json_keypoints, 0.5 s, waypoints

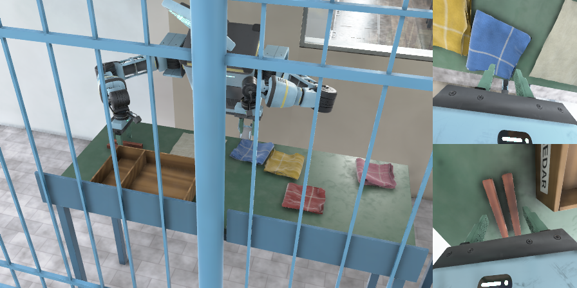R 548 -306 40, 0 0 -100, 100 1 0, 74. L 410 206 98, 3 0 -100, 0 -100 0, 41. Base. Camera 2002 533 1170, -79 -23 -58, -28 96 0
{"right": {"points": [547.6, -305.4, 160.3, 500.7, -306.2, 40.2, 595.1, -305.7, 40.4]}, "left": {"points": [406.6, 206.2, 217.6, 410.4, 175.1, 97.7, 410.3, 236.3, 97.5]}, "base": [0.0, 0.0, 0.000]}

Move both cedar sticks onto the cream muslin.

{"right": {"points": [548.8, -306.1, 157.8, 503.4, -307.1, 37.7, 594.9, -306.4, 38.0]}, "left": {"points": [406.6, 206.3, 217.6, 410.5, 175.1, 97.8, 410.3, 236.4, 97.5]}, "base": [0.0, 0.1, 0.000]}
